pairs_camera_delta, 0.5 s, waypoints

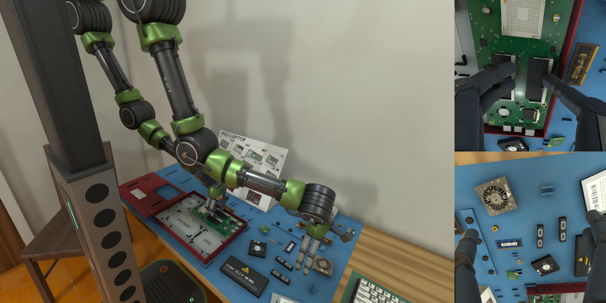R 261 304 648, 0 91 41, -67 31 -68, 126, tips 0 -75 146, 12 74 147, -12 74 147. L -40 255 914, -1 92 39, 67 -29 69, 33, tips 0 24 144, 12 -25 147, -12 -25 147. Base. Camera 652, 0 -91 -41

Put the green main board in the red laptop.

R: position x=+0 y=+0 z=+0 thumb thumb_x=+0 thumb_y=+0 thumb_z=+0 index index_x=+0 index_y=+0 index_z=+0 middle middle_x=+0 middle_y=+0 middle_z=+0 | L: position x=+0 y=+2 z=+0 rotation rx=-0.1 ry=+0.0 rz=+0.0 grip=+3 thumb thumb_x=+0 thumb_y=+5 thumb_z=+1 index index_x=+0 index_y=-3 index_z=+0 middle middle_x=+0 middle_y=-3 middle_z=+0 | base forward=+0 left=+0 turn_left=+0.0
